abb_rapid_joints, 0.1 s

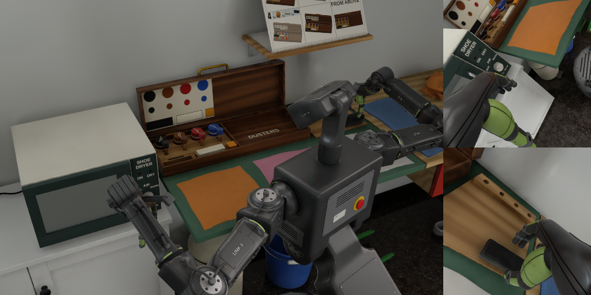R joints 99 109 -81 108 -96 71 -166, 337 -562 68, 0 0 -100, 97 -26 0, 49, tips 15 15 124, 24 79 126, 6 79 125, -10 41 66, -21 39 60. L joints 90 114 -63 110 123 -93 -42, 234 472 123, -6 6 -100, -70 71 9, 96, tips 15 12 123, 21 -106 124, 4 -106 125, -13 -107 122, -28 -104 102. Torso joints 278. Base. Camera -645 920 1056, 64 -52 -57, -63 -78 0
T_ROB_R: MoveAbsJ [99.0,109.2,-81.3,108.0,-96.2,71.4,-165.7], vmax, fine, tool0;
T_ROB_R: g_MoveTo 48.7;
T_ROB_R: Set_thumb [15.1,15.3,124.2];
T_ROB_R: Set_index [23.7,78.9,125.6];
T_ROB_R: Set_middle [6.5,79.0,125.1];
T_ROB_R: Set_ring [-9.8,40.6,65.6];
T_ROB_R: Set_little [-21.4,39.4,59.7];
T_ROB_L: MoveAbsJ [90.1,114.3,-62.5,109.7,123.3,-93.1,-41.8], vmax, fine, tool0;
T_ROB_L: g_MoveTo 96.0;
T_ROB_L: Set_thumb [15.1,12.0,123.1];
T_ROB_L: Set_index [21.1,-105.7,124.2];
T_ROB_L: Set_middle [4.0,-106.2,125.3];
T_ROB_L: Set_ring [-12.5,-106.9,121.5];
T_ROB_L: Set_little [-28.1,-104.4,102.2];
Set_torso [278.1];
Set_base [0.0,0.0,0.0];

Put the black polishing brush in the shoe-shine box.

T_ROB_R: MoveAbsJ [99.1,109.8,-83.6,108.0,-96.8,69.2,-166.1], vmax, fine, tool0;
T_ROB_R: g_MoveTo 49.1;
T_ROB_R: Set_thumb [15.2,15.0,124.2];
T_ROB_R: Set_index [23.6,79.2,125.7];
T_ROB_R: Set_middle [6.4,79.4,125.1];
T_ROB_R: Set_ring [-9.6,40.5,64.9];
T_ROB_R: Set_little [-21.1,39.4,59.8];
T_ROB_L: MoveAbsJ [90.1,114.0,-62.0,109.5,123.4,-93.5,-41.5], vmax, fine, tool0;
Set_torso [275.8];
Set_base [-0.1,0.0,0.0];
